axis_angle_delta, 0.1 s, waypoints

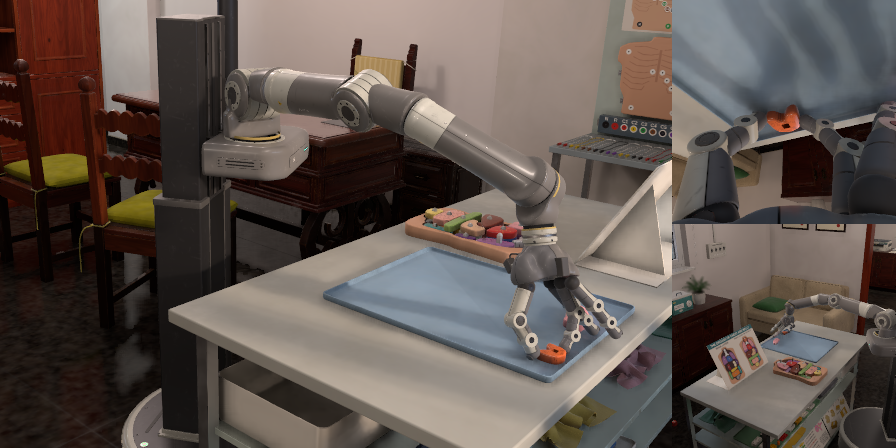R 751 -502 849, 18 -29 -94, 84 54 0, 43, tips 0 -36 176, 30 120 161, 0 31 177, -30 119 162. Base. Camera 596 -1759 1450, -17 93 -31, 98 19 4

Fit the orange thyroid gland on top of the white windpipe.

position: 0.0 0.0 0.5; rotation: 0.47 -0.46 0.75 0.5; gripper: 2.9; thumb: 0.0 1.4 -0.4; index: 0.0 -0.6 0.5; middle: 0.0 -1.8 -0.5; ring: 0.0 -0.5 0.4
base: 0.0 0.0 0.0
